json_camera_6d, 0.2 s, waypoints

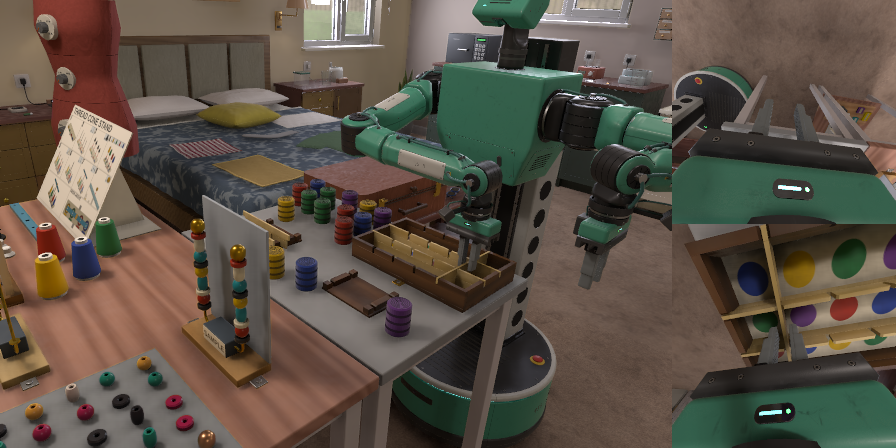R 306 92 1149, -4 91 41, -68 -32 66, 17. L 468 99 905, -4 91 40, -74 25 -63, 32. Base. Camera 591, 4 -91 -41
{"right": {"position": [0.306, 0.092, 1.149], "rotation": [-0.736, 0.251, -0.628, -0.676, -0.322, 0.663], "gripper": 0.017}, "left": {"position": [0.468, 0.099, 0.905], "rotation": [0.676, 0.322, -0.663, -0.736, 0.249, -0.629], "gripper": 0.032}, "base": [0.000, 0.000, 0.000]}

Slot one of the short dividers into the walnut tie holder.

{"right": {"position": [0.302, 0.059, 1.129], "rotation": [-0.736, 0.243, -0.632, -0.676, -0.323, 0.663], "gripper": 0.000}, "left": {"position": [0.468, 0.099, 0.905], "rotation": [0.676, 0.322, -0.663, -0.736, 0.249, -0.629], "gripper": 0.032}, "base": [0.000, 0.000, 0.000]}
